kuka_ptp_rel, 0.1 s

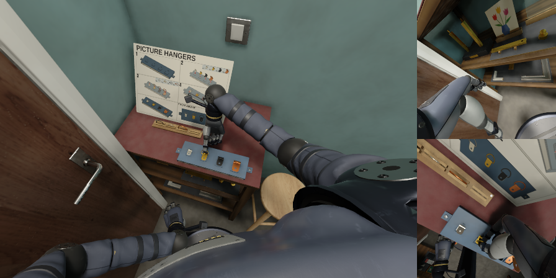R joints 31 22 -34 80 51 -107 71, 448 -145 905, -66 51 -55, 38 -40 -83, 0, tips 15 39 124, 17 52 125, 7 44 71, -10 40 63, -21 39 57. L joints 27 14 -114 72 -16 -64 121, 291 44 641, 0 0 -100, -100 0 0, 96, tips 15 12 123, 21 -106 124, 4 -106 125, -13 -107 122, -28 -104 102. Torso joints 838. Base. Head -21 57. Camera 115 -26 1535, 50 -20 -84, -37 -93 0

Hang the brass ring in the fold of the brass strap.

R: PTP_REL {A1 -0.04, A2 0.99, A3 -1.52, A4 1.17, A5 -0.28, A6 1.64, A7 1.26}
L: PTP_REL {A1 -0.06, A2 -0.11, A3 0.00, A4 -0.25, A5 -0.02, A6 0.12, A7 0.05}
